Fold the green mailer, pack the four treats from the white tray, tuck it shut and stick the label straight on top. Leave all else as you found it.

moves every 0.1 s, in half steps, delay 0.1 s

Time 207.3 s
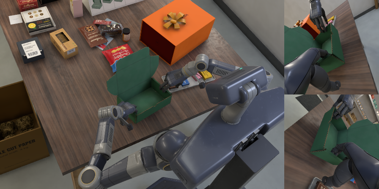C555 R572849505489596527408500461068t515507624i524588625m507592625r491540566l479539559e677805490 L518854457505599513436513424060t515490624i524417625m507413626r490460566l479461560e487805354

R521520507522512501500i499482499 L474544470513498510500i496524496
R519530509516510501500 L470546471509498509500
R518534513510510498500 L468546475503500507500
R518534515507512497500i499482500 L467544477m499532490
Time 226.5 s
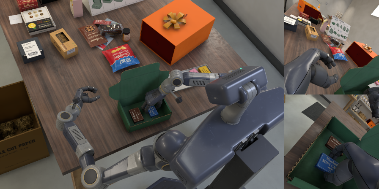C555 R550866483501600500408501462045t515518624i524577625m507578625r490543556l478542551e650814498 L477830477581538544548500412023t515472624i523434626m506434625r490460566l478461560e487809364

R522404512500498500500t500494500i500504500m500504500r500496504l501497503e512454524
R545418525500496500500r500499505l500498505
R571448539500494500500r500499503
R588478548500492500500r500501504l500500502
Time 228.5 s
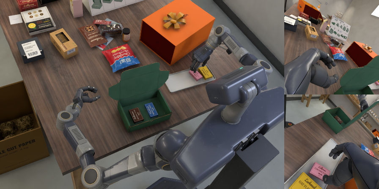C555 R616853547500600500420500441056t515511624i524582625m507582625r490540566l478539560e671797499 L477830477581538544548500412023t515472624i523434626m506434625r490460566l478461560e487809364

hold
hold
hold
hold
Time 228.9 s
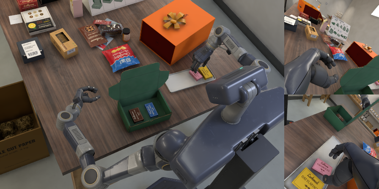C555 R617854547501600501420501441056t515511624i524582625m507582625r490540566l478539560e671797499 L477830477581538544548500412023t515472624i523434626m506434625r490460566l478461560e487809364

hold
R498500498500498500500
R498498498
R500498498
hold
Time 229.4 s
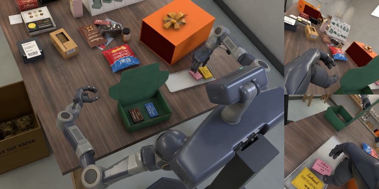C555 R617854548501600501420501440056t515511624i524582625m507582625r490540566l478539560e670797499 L477830477581538544548500412023t515472624i523434626m506434625r490460566l478461560e487809364

hold
R491536503500504500500t500503500i500499500m499499500
R485570506500506500500t501511499i499495500m499495499r500501498l501500498
R488572502500504500500t500504500i500498500m500498500r499500500l501500499e471524504
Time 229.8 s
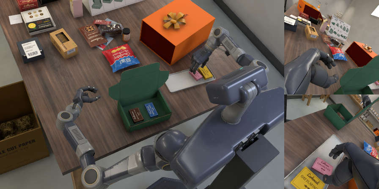C555 R615862548501600500419501442051t515515624i524580625m506581625r490540566l479539560e667800500 L477830477581538544548500412023t515472624i523434626m506434625r490460566l478461560e487809364

R496552501t501512498i499493499m500493499r500500498l500500498e479514503
R500528498t500496500i501500500m500500501r500500501l500500501
Ri500501500
Rt499493501
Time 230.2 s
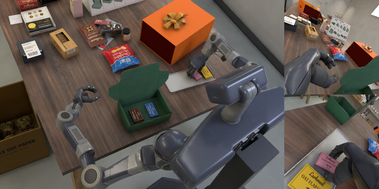C555 R614869549501600500418501442046t515517624i524578625m506578625r490540565l479539559e665802500 L477830477581538544548500412023t515472624i523434626m506434625r490460566l478461560e487808364

R502498498m500501500
Rt500499500
Rt500509500i500492500m500491500
Rt500504499i500499500m500498499
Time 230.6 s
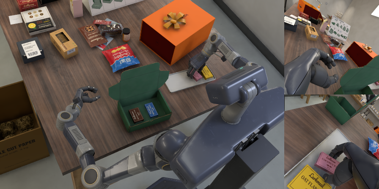C555 R614869549501600501418501442046t515516624i524577625m506577626r490540566l479539560e665802500 L477830477581538544548500412023t515472624i523434626m506434625r490460566l478461560e487808364

Rt501511499i500496500m500495499r500500498l500500498
Rt501520496i499491499m500491497r500500497
Rt502525494i499487498m500487497l501500497
Rr500500497
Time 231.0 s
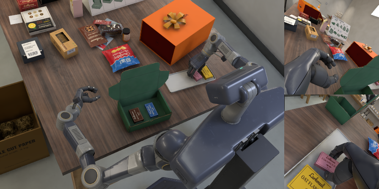C555 R614869549501600501418501442037t515522624i523574625m506574625r490540563l479539558e665802500 L477830477581538544548500412023t515472624i523434626m506434625r490460566l478461560e487808364

R500472498t502525493i499487497m499486496r500500497l501501497
R500428498r500500497
R494400487r500500497l500500498e528464502
R481400467500502500500m500487496r500500497l500500498e535468495
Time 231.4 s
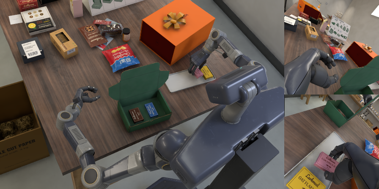C555 R614857548501600501418501442036t515522624i524573625m506573625r490540560l479540555e669798500 L477830477581538544548500412023t515472624i523434626m506434625r490460566l478461560e487808364

R465426442500504500500e534486487
R450462421500506500500r500501498l500501498e527508480
R441488410500506500500e520520477
R438496405500506502500e513524480
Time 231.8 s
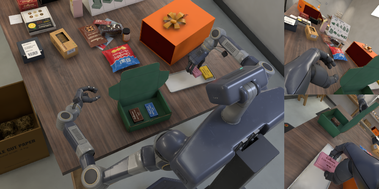C555 R604847533501600501416502445036t515522624i524573625m506573625r491541557l479541552e676798495 L477830477581538544548500412023t515472624i523434626m506434625r490460566l478461560e487808364

R438498405498506502500r499501499l500501499e509522483
R440498406498506500500e502520488
R438498407500506500500e495518495
R433498411500506502500r500502499e486516502
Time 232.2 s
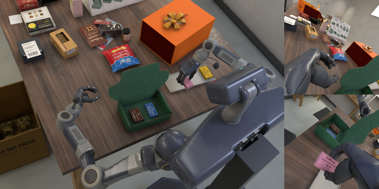C555 R590846513502600501414502449036t515522624i524573625m506573625r490542556l478541551e677802492 L477830477581538544548500412023t515472624i523434626m506434625r490460566l478461560e487809364

R426498418500506502500e472512514
R418498426500506502500e454508525
R409500435500506500500e436506534
R404498442500506500500e425504537
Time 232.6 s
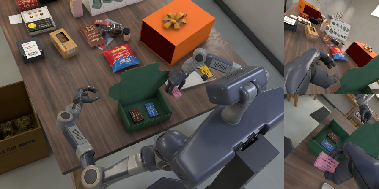C555 R572846497502600501412502453036t515522624i524573625m506573625r490543556l478542551e668804497 L477830477581538544548500412023t515472624i523434626m506434625r490460566l478461560e487808364

R403498446500506502500e417500536
R403498446500506502500e412500531
R403500446500506502500e405498526
R403500448500506502500e402496519
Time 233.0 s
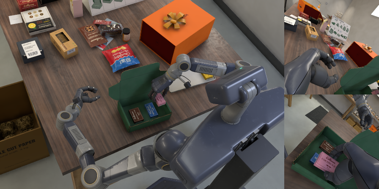C555 R550847485501600500410501457036t515522624i524573625m506573625r490543556l478542551e648804504 L477830477581538544548500412023t515472624i523434626m506434625r490460566l478461560e487808364

R405498449500506502500e399494512
R405498449500506500500e396490506
R425500460502506500500
R465498480502504502500
